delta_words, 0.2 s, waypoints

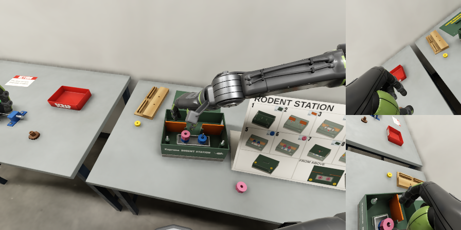R 41 446 357, 0 100 1, -71 -1 70, 48, tips 15 15 125, 24 79 126, 6 78 125, -10 40 66, -21 40 59. L -404 295 261, 0 100 0, -15 0 -99, 11, tips 15 -29 124, 15 -65 126, 6 -44 74, -10 -40 66, -21 -39 59. Base. Camera 628, 0 76 65, 100 0 0

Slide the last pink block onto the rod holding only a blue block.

R right 1 tipaway 0 open 2t500500500i500500500m500500500r500500500l500500500 L right 0 tipaway 0 close 1t500500500i500500500m500500500r500500500l501500499 B539572377
